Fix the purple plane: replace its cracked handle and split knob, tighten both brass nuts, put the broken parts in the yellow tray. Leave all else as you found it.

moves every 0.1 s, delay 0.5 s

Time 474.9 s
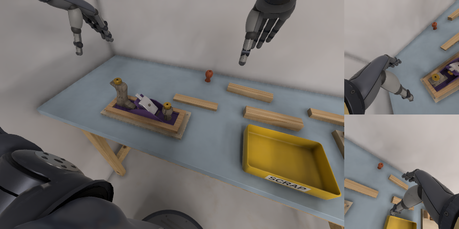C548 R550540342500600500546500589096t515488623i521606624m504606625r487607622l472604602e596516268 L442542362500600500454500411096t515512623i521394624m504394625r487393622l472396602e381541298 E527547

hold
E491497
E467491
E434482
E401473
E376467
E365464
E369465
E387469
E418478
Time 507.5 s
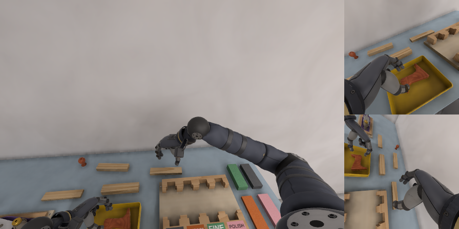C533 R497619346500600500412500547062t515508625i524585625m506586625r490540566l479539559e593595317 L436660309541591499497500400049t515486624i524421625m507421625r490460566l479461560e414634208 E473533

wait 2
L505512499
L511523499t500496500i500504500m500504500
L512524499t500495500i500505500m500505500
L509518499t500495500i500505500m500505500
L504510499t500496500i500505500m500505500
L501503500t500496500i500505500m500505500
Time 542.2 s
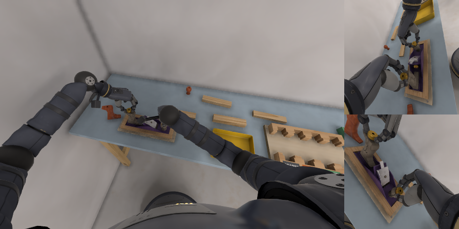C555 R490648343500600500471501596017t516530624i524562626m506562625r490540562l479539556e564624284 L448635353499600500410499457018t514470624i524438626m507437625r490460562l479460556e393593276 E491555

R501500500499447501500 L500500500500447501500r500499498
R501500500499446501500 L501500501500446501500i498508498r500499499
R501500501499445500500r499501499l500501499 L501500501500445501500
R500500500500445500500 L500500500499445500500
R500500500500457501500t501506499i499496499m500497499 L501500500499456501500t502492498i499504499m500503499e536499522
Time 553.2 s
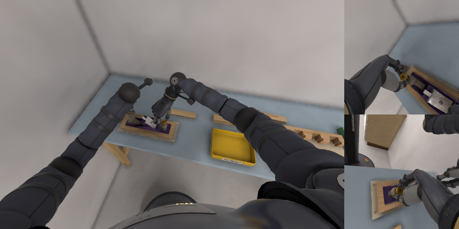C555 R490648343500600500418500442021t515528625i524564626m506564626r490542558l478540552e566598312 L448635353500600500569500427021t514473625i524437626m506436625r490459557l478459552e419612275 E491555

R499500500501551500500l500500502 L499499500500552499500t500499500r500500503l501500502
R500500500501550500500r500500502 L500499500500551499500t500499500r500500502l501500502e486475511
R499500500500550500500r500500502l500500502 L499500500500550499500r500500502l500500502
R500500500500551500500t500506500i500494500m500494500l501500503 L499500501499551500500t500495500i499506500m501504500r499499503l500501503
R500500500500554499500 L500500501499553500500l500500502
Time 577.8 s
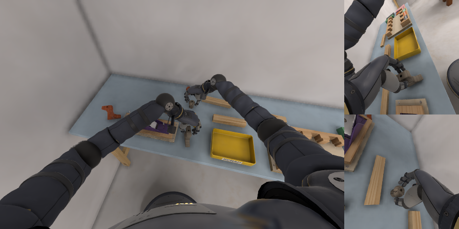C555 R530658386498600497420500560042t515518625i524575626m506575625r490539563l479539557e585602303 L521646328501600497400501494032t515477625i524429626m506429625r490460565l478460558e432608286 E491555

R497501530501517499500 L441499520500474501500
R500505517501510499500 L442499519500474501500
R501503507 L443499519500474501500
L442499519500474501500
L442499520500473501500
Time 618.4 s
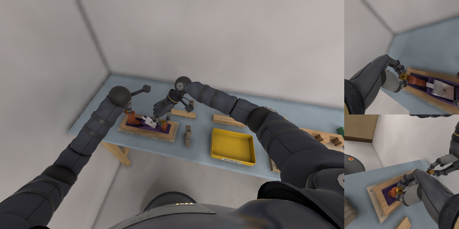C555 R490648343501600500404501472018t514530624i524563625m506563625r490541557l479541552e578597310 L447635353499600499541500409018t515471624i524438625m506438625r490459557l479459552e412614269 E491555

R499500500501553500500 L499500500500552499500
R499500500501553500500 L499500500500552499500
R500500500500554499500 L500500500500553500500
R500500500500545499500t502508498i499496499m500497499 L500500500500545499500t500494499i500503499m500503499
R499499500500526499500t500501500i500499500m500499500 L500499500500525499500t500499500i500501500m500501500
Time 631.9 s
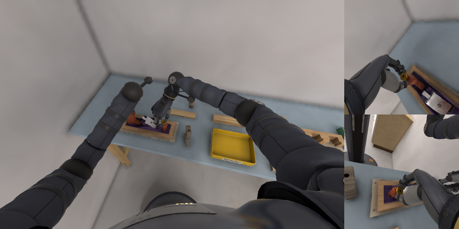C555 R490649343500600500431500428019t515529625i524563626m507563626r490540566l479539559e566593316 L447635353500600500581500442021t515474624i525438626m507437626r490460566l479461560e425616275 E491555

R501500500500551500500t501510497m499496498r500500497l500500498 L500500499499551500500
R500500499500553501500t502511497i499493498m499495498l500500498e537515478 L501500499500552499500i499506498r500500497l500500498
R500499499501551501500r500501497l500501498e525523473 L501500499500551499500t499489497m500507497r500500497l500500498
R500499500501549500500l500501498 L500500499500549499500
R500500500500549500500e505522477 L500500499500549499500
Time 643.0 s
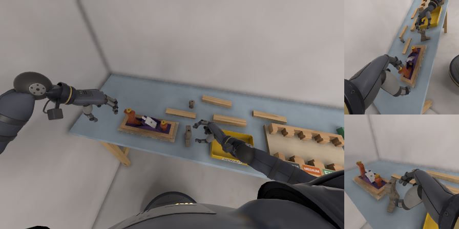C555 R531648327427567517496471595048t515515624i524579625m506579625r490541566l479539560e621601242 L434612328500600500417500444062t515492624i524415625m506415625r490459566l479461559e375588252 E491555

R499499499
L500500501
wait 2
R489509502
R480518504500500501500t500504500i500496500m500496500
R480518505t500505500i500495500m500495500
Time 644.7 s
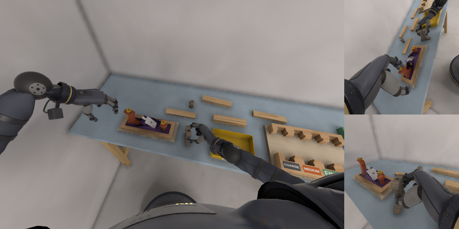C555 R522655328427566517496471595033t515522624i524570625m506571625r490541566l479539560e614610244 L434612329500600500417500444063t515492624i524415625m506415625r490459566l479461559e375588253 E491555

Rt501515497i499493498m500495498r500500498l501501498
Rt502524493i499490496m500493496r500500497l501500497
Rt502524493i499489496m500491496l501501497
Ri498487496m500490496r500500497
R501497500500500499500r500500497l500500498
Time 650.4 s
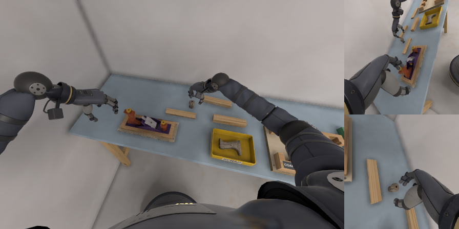C555 R533646381504600502440501580048t515515624i523579625m506578625r490540566l479539560e597597299 L434612329500600500417500444063t515492624i524415625m506415625r490459566l479461559e375588252 E491555

hold
R500514501
R501527501t500504500i500496500m500497500
R501528500t500505500i500495500m500496500
R501520500i500495500m500496500
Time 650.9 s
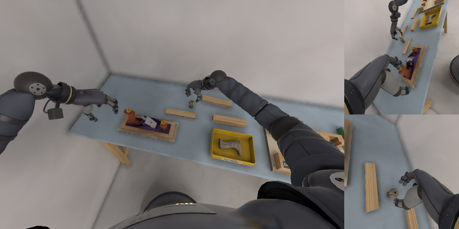C555 R531648385500600500437500577048t515515624i523579625m506578625r490540566l479539560e593598302 L434612329500600500417500444063t515492624i524415625m506415625r490459566l479461559e375588253 E491555

R500511500t500504500i500495500m500496500
Rt500503500i500495500m500496500
R500500499t500503500i500495500m500496500
Rt500504500i500495500m500496500
Rt500504500i500498500m500496500
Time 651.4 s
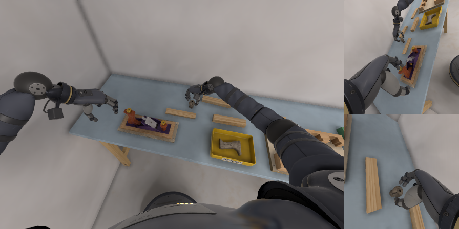C555 R531658385500600500437500577042t515519624i523575625m506575625r490540566l479539560e591600301 L434612329500600500417500444063t515492624i524415625m506415625r490459566l479461559e375588252 E491555

Rt500499500i500501500m500496501
Ri500501500m500499501
Rt501508499i500495499m500498499r500500499l500500499
R500498500t501515497i499492498m500496498r500500497l500500497
R500485500500501500500t501511498i500494499m500498498
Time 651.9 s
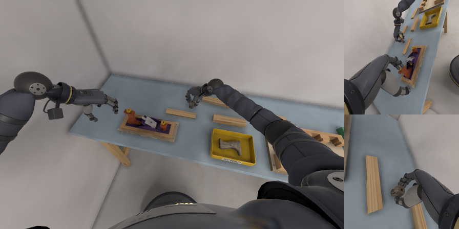C555 R531659385500600500437500578032t515522624i524570626m506569625r490540566l479539560e590601301 L434612329500600500417500444063t515492624i524415625m506415625r490459566l479461559e375588252 E491555

R502471498500502500500t501510498i499494499m500497499r500500497
R512463488500505500500t501512497i499493498m500496498r500500497l501501498
R523463476500508500500t501513497i499492498m500495498l501501498e537486485
R533476466499509500500t501514497i499491498m500494498r500500497l501501498
R539492459499509500500t501515496i499491498m500494498r500500497l500500498
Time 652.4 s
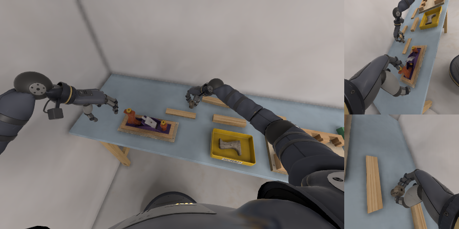C555 R531659384500600500437500578030t515523624i524569625m506568625r490540564l479539558e590601301 L434612329500600500417500444063t515492624i524415625m506415625r490459566l479461559e375588252 E491555

R542500456499508501500t502517496i498490498m500493498l500500498
R542501456500508501500t502518496r500501497l500500498
R542500457500509500500l500501498
R541500457499509500500i499489497
R541500457499509500500
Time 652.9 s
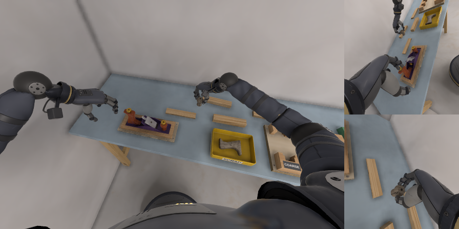C555 R542643373500600500447500585029t515524624i524569625m506568625r490540561l479540555e605595295 L434612329500600500417500444063t515492624i524415625m506415625r490459566l479461559e375588253 E491555

R541500457499509500500m500492497r500501499l500501499
R542500457499509500500
R541501458500509500500
R540503457500508500500r499501499
R538507459499508500500
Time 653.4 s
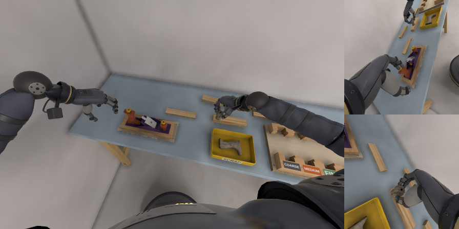C555 R564643350499600500462500592029t515524624i524569626m506568625r490541557l478541552e627582272 L434612329500600500417500444063t515492624i524415625m506415625r490459566l479461559e375588253 E491555

R530518469499508500500
R520530480499507500500
R511532490
R504526497
R500516500
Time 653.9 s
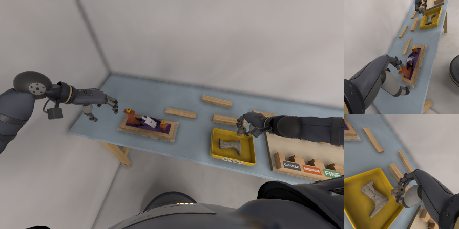C555 R587644327500600500476500597029t514524624i524569625m506568625r490542556l478542551e636544262 L434612329500600500417500444063t515492624i524415625m506415625r490459566l479461559e375588253 E491555

R499507500
R499502500t503518495r500501500
hold
hold
R501501500
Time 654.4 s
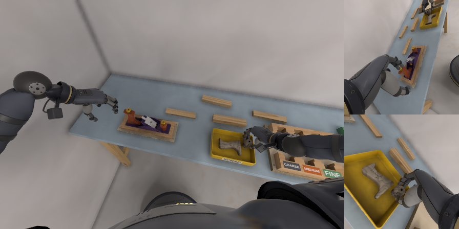C555 R594657319499600499484501599029t514524624i524569625m506568625r490542556l478542551e636546261 L434612329500600500417500444063t515492624i524415625m506415625r490459566l479461559e375588252 E491555

hold
Rt502514497i498492498m500495498
Rt501505499i499497499m500498499
Rt500499500i500501500m500501500
Rt500498500i500502500m500502500
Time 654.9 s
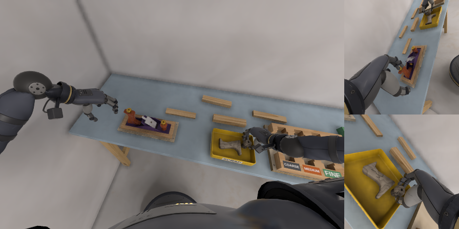C555 R594658319500600499484501599029t515524624i524569625m506568624r490543556l478542551e637549261 L434612329500600500417500444063t515492624i524415625m506415625r490459566l479461559e375588253 E491555

Rt500497500i500503500m500503500
Ri500502500
Rt500496500i500504500m500504500
Ri500504500m500504500r500500503l500500503
Rm500504501r500499504l501498505
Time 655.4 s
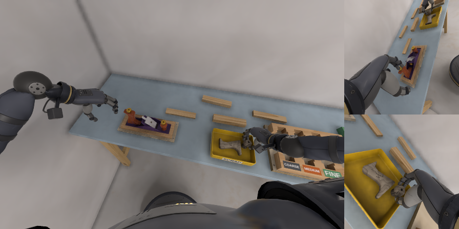C555 R594658319500600499484501599032t515523624i524570625m506569624r490543556l478542551e637548261 L434612329500600500417500444063t515492624i524415625m506415625r490459566l479461559e375588253 E491555

Rr500498507l501498506
R500497500t500497500i500503500m500504501r500499504l500499503
R500483500r500500503l500500502
R498467501m500503500r500500502l500500502
R488459506r500500502
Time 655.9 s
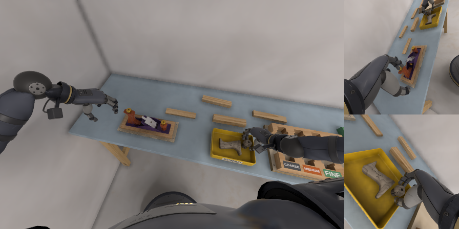C555 R594658319500600499484501599041t515518624i524575625m506574625r490543558l478542552e637549261 L434612329500600500417500444063t515492624i524415625m506415625r490459566l479461559e375588253 E491555

R476458511t500496500i499503500m500503500
R466463516500500500500t500493500i499507500m500507500r500499501l501499501
R461468519r500499501
R459470520i500504500
R459470519r500499501
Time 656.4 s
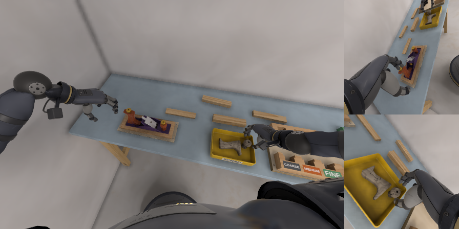C555 R593649320500600499484501599048t515515624i524578625m506578626r490541564l478540558e636542260 L434612329500600500417500444063t515492624i524415625m506415625r490459566l479461559e375588253 E491555

R459470519r500500501e500569505
R459470519e490581514
R460472518
R465476517
R471480514
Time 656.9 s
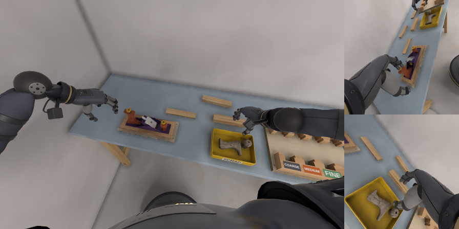C555 R574630329500600499484501599061t515509624i523585625m506585625r490540565l479539559e636541262 L434612329500600500417500444063t515492624i524415625m506415625r490459566l479461559e375588252 E491555

R478484510
R488491505
hold
hold
hold
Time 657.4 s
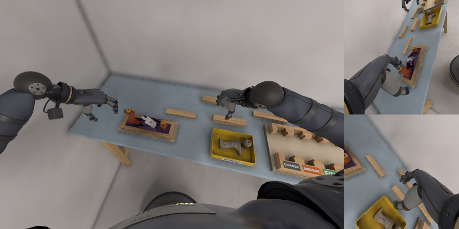C555 R553615338500600499484500599062t515508624i523585625m506585625r490540566l479539559e629578272 L434612329500600500417500444063t515492624i524415625m506415625r490459566l479461559e375588252 E491555

hold
hold
hold
hold
hold
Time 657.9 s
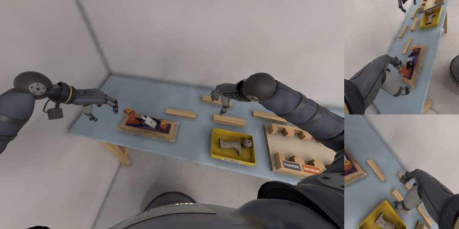C555 R549612340500600499484501599062t515508624i523585625m506585625r490540566l479539559e622585280 L434612329500600500417500444063t515492624i524415625m506415625r490459566l479461559e375588253 E491555

hold
hold
hold
hold
hold
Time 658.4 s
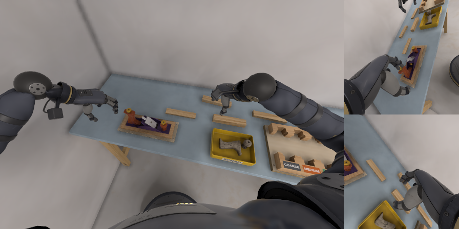C555 R549612340500600500484500599062t515508624i523585625m506586625r490540566l479539559e623585280 L434612329500600500417500444063t515492624i524415625m506415625r490459566l479461559e375588253 E491555

hold
hold
hold
hold
hold
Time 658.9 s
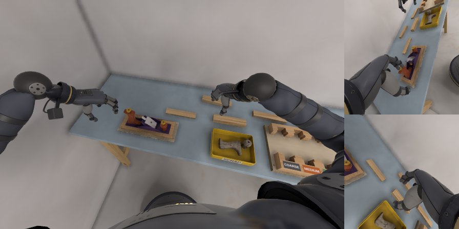C555 R549612340500600499484500599062t515508624i523585625m506585625r490540566l479539559e623585280 L434612329500600500417500444063t515492624i524415625m506415625r490459566l479461559e375588252 E491555

done
